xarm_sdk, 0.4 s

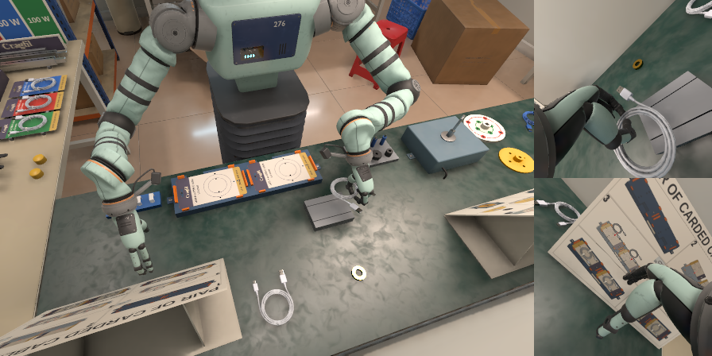R 523 -403 108, 0 0 -100, 100 0 0, 81, tips 13 -10 103, 18 89 104, 3 90 105. L 508 143 70, -5 0 -100, -98 -20 5, 2, tips 15 -27 90, 16 -46 91, 5 -38 53. Base. Camera 832 -221 723, -56 18 -81, 28 96 2
right.set_servo_cartesian([523.2, -402.7, 108.4, 179.9, -0.1, 90.1])
right.set_gripper_position(850)
right.move_thumb(12.6, -10.4, 103.3)
right.move_index(17.8, 89.0, 104.3)
right.move_middle(3.4, 89.6, 105.3)
left.set_servo_cartesian([507.7, 143.1, 69.7, 177.3, 0.5, -78.2])
left.set_gripper_position(23)
left.move_thumb(15.4, -27.3, 90.2)
left.move_index(15.6, -46.4, 90.8)
left.move_middle(5.4, -37.8, 53.0)
base.move(0.0, 0.0, 0.0)

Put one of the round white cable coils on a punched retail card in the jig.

right.set_servo_cartesian([523.1, -402.8, 108.3, 179.9, -0.1, 90.1])
right.move_thumb(12.6, -10.3, 103.3)
left.set_servo_cartesian([479.6, 117.9, 70.6, 176.1, -0.2, -94.8])
left.set_gripper_position(0)
left.move_thumb(15.8, -34.5, 86.8)
left.move_index(16.7, -40.2, 87.9)
left.move_middle(5.4, -37.9, 52.9)
base.move(0.1, 0.2, 0.0)
